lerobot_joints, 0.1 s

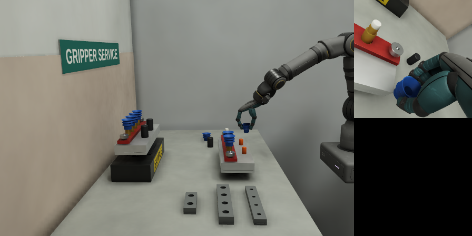R joints -27 8 -14 111 -35 37 63, 509 48 106, 0 0 -100, 90 -44 0, 21, tips 13 22 104, 19 57 105, 5 56 104. Torso joints 488. Base. Camera 657 1385 413, 9 -98 -20, -100 -9 -3
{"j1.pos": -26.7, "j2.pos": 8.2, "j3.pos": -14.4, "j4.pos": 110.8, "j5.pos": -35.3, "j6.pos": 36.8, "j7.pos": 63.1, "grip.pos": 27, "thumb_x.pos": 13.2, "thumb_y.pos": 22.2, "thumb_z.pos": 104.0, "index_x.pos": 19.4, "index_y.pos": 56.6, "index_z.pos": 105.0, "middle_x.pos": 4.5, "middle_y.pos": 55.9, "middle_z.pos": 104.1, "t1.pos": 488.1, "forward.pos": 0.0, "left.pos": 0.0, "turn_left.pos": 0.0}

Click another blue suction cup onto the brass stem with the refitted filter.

{"j1.pos": -26.6, "j2.pos": 12.7, "j3.pos": -10.9, "j4.pos": 100.1, "j5.pos": -29.1, "j6.pos": 39.5, "j7.pos": 53.3, "grip.pos": 8, "thumb_x.pos": 15.0, "thumb_y.pos": 42.2, "thumb_z.pos": 97.1, "index_x.pos": 18.3, "index_y.pos": 46.4, "index_z.pos": 102.2, "middle_x.pos": 4.4, "middle_y.pos": 47.2, "middle_z.pos": 100.6, "t1.pos": 488.1, "forward.pos": 0.0, "left.pos": 0.0, "turn_left.pos": 0.0}
